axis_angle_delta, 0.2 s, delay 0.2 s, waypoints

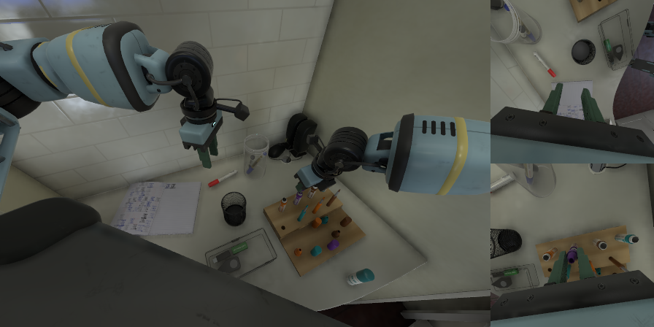R 521 -53 138, 17 17 -97, 70 -72 0, 20. L 436 208 264, -1 0 -100, -100 -8 1, 36. Base. Head 19 48. Camera 183 25 571, 63 22 -74, 32 -95 0

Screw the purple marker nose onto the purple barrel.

right position: 0.0 0.0 -2.2; rotation: 0.31 -0.50 -0.81 0.1; gripper: 0.0
left position: 0.0 0.0 0.1; rotation: -0.06 0.00 -1.00 0.3; gripper: 3.5
base: -0.1 0.0 0.0
head: -0.1 -0.1
